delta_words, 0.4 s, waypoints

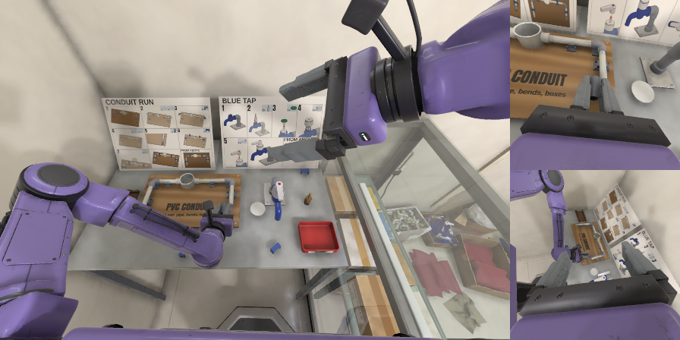R 45 183 243, -72 58 38, 19 -37 91, 94. L -112 635 347, 5 51 86, 100 2 -6, 20. Base. Camera 678, 0 77 64, 100 0 0

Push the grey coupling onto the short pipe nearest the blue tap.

R near 1 tipaway 0 L right 20 down 5 away 1 tipaway 3 ccw 4 tipright 1 close 11 B500500500
